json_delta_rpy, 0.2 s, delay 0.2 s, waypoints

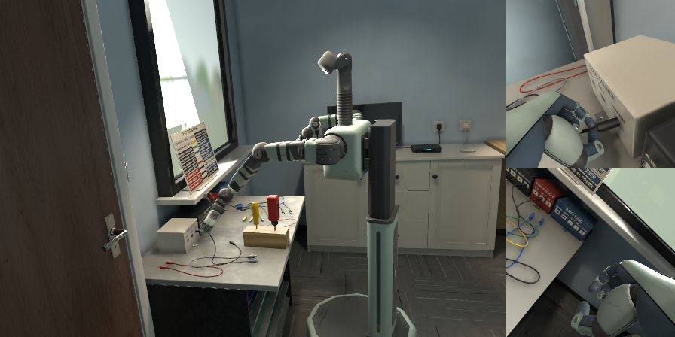R 478 -382 194, -3 17 -99, 98 17 0, 9, tips 15 24 90, 14 55 92, 5 37 62, -8 34 56. L 626 359 44, 53 13 -84, 33 -94 7, 0, tips 12 -31 90, 16 -45 91, 6 -38 53, -8 -36 47. Base. Camera -387 1613 739, 48 -84 -25, -88 -47 -8

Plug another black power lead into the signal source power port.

{"right": {"position": {"x": 1.9, "y": 0.9, "z": -0.5}, "rotation": {"roll": 0.1, "pitch": 0.2, "yaw": -0.4}, "thumb": {"thumb_x": 0.1, "thumb_y": -0.1, "thumb_z": 0.0}, "index": {"index_x": -0.1, "index_y": 0.0, "index_z": -0.3}, "middle": {"middle_x": -0.1, "middle_y": 0.2, "middle_z": 0.1}, "ring": {"ring_x": 0.0, "ring_y": 0.5, "ring_z": 1.2}}, "left": {"position": {"x": 2.7, "y": -1.9, "z": 0.2}, "rotation": {"roll": -0.5, "pitch": -0.4, "yaw": -0.7}, "grip": 0.01, "thumb": {"thumb_x": 2.7, "thumb_y": -2.4, "thumb_z": -1.8}, "index": {"index_x": 0.1, "index_y": 1.6, "index_z": -1.8}, "middle": {"middle_x": 0.0, "middle_y": 0.0, "middle_z": 3.5}, "ring": {"ring_x": 0.0, "ring_y": 0.5, "ring_z": 3.0}}, "base": {"forward": 0.1, "left": 0.0, "turn_left": 0.0}}
